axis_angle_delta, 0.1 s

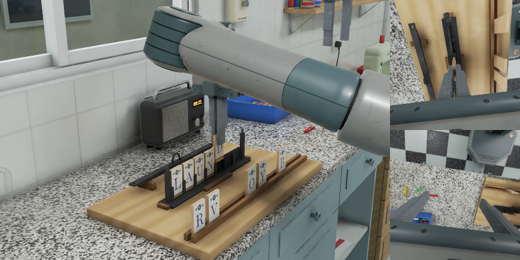R 451 -401 338, 0 0 -100, 0 100 0, 128. L 593 16 125, 0 0 -100, -100 0 0, 6. Base. Camera -55 1019 531, 56 -77 -30, -82 -58 -2

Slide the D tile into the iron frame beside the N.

right position: 0.0 0.0 0.0
left position: 0.0 0.0 -2.5; rotation: -0.54 -0.80 -0.27 0.1; gripper: 0.0
base: 0.0 0.0 0.0
